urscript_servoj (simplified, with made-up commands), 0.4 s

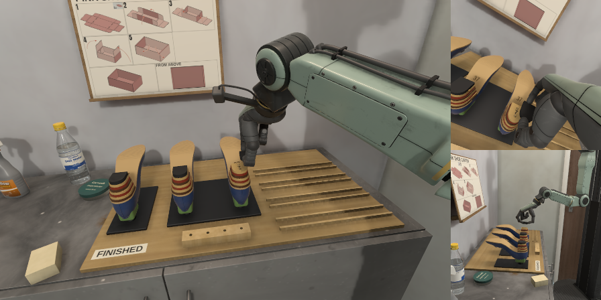R joints -6 -6 113 -15 -72 37, 544 23 171, 6 12 -99, 88 -47 0, 22, tips 22 27 129, 23 84 130, 8 54 75, -14 51 67. Torso joints 827. Base. Camera 144 282 423, 80 -41 -43, -47 -88 -5
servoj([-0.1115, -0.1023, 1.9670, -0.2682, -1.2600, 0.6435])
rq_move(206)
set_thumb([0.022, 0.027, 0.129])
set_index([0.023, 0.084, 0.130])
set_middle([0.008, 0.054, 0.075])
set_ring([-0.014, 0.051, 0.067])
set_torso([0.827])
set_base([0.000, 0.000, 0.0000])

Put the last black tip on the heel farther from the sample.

servoj([-0.1095, -0.0879, 1.9092, -0.2016, -1.1847, 0.5523])
rq_move(239)
set_thumb([0.022, 0.036, 0.126])
set_index([0.024, 0.075, 0.128])
set_base([0.000, 0.000, -0.0001])
